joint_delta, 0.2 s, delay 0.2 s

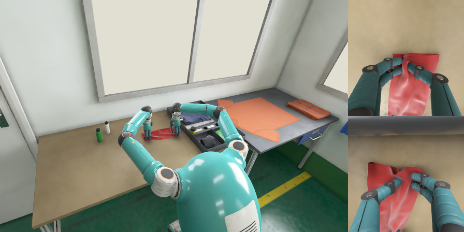R joints 126 54 -84 83 101 -87 -125, 587 -109 817, 0 1 -100, -100 -4 0, 20, tips 0 -19 145, 12 18 146, -12 18 146. L joints 121 46 -75 68 -86 93 42, 632 104 815, 0 0 -100, 99 -13 0, 8, tips 0 11 142, 12 -15 144, -12 -14 144. Torso joints 303. Base. Camera -362 509 1727, 70 -45 -55, -49 -87 8

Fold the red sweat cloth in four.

R497498498498498501499495t500504499i500498500m500497500 L496498498496498496497502t500502502i500500502m500499502 B500500500
